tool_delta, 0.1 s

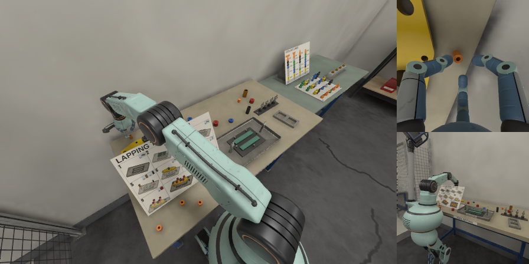R -411 632 532, -18 97 15, -37 -20 90, 38, tips 0 -27 147, 23 13 147, -23 14 147. Base. Camera 694, 0 77 64, 100 0 0

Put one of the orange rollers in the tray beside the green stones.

R500500501500501500499i501500500m500500500
